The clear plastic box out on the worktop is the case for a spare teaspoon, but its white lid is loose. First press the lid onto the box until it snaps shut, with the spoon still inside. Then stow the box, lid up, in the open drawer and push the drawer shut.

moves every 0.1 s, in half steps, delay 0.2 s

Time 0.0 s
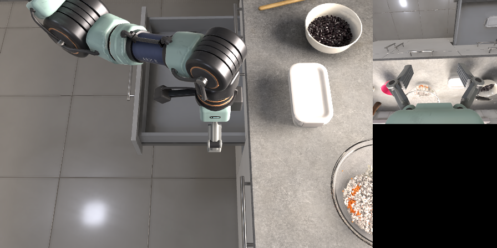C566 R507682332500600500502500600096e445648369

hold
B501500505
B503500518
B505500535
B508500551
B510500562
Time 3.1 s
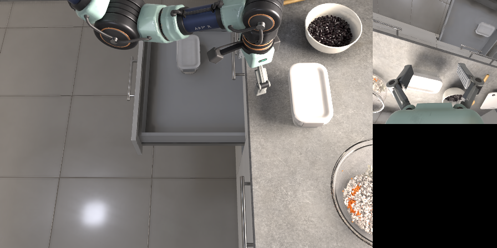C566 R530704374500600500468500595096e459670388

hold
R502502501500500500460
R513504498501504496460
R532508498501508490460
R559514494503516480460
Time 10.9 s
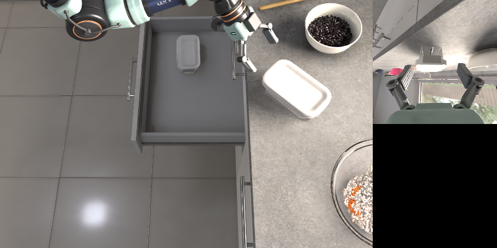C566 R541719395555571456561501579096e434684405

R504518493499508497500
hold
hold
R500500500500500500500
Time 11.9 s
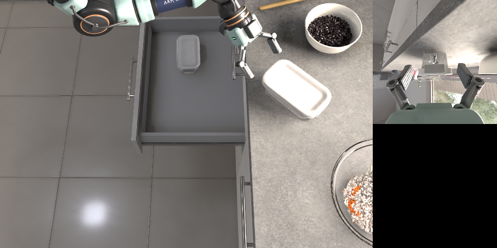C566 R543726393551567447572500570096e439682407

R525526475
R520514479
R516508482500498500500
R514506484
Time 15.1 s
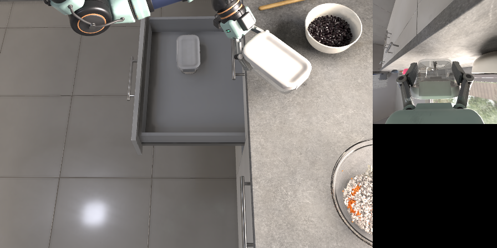C566 R538725401552567447571500570076e435683408

R420500564
R413502557
R408504549
R408508543
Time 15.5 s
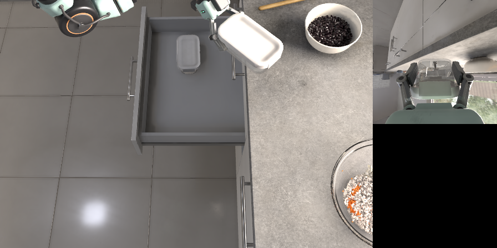C566 R521725416552567447571500570076e425686410

R405514538
R408524535
R423548527
R442574521
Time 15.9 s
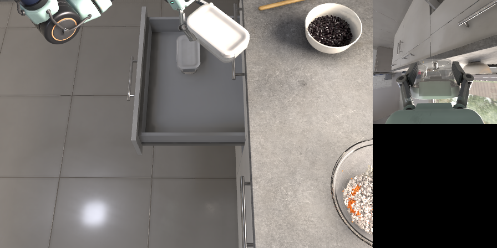C566 R501727425552567447571500570076e413689407

R466590512
R488592504
R497570501
R497544501
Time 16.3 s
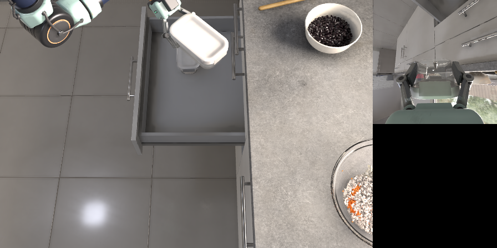C566 R490743429552566446572500570076e409689405

R497522501
hold
hold
hold
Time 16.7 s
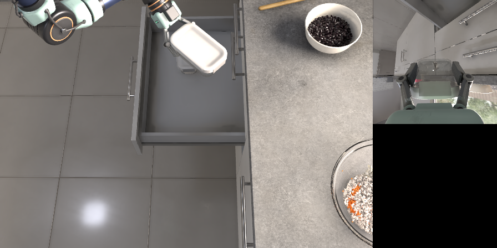C566 R490752429552567447572500570076e410689406

R502500501
R502506501e501508503
R500516500e502518501
R498524499e500528500
R500532500e500536500
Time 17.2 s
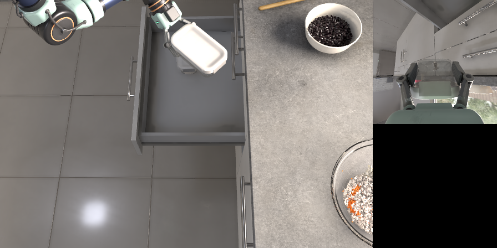C566 R490753429552567447572500570076e411690407

R502540501e501540503
R500548500e503542503
R500548500e503540503
R500542500e501540503
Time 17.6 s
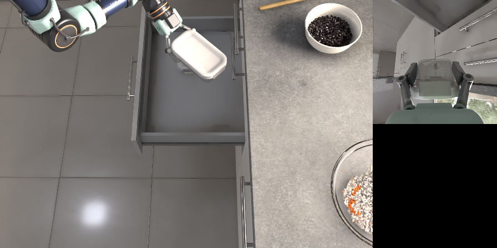C566 R490761429552567447572500570076e411697407

R500542500e502542501
R500542500e502542501
R500538500e500540500
R500534500e500540500
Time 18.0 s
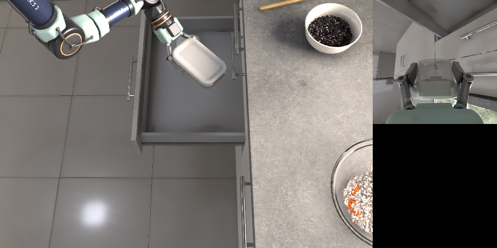C566 R490771429552567447572500570076e411706407

R500540500e500542500
R500542500e501542503
R500540500e502542501
R500538500e500542500
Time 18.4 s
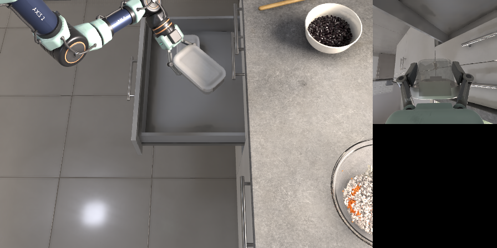C566 R490780429552567447572500570076e411714407

R500540500e500542500
R500540500e500542500
R500538500e500542500
R500540500e502540501
